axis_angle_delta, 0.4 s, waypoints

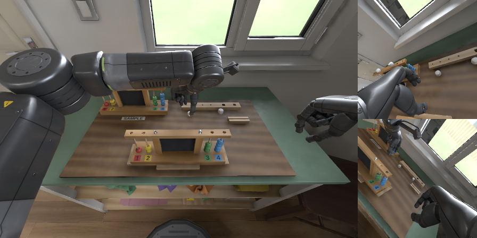R 359 -329 223, 0 0 -100, 96 27 0, 5, tips 15 32 125, 16 61 125, 6 44 74, -10 40 66, -21 39 60. L 532 -33 165, -1 0 -100, -91 -40 1, 51, tips 15 -10 124, 23 -76 126, 6 -76 126, -10 -40 66, -21 -39 60. Base. Head 0 37. Camera 159 -2 487, 69 0 -72, 0 -100 0

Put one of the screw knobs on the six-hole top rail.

right position: 0.0 0.0 0.1; rotation: 0.27 -0.96 0.01 0.1; thumb: 0.0 0.0 0.0; index: -0.1 0.0 0.0; middle: 0.0 0.0 0.0; ring: 0.0 0.0 0.0; little: 0.1 0.0 0.0
left position: 9.1 -2.6 -6.4; rotation: 0.01 -0.05 1.00 20.9; gripper: 3.9; thumb: 0.0 -0.9 0.0; index: 0.0 0.3 0.0; middle: 0.0 0.2 0.0; ring: 0.0 0.0 0.1; little: 0.0 0.0 0.0
base: 0.0 0.0 0.0
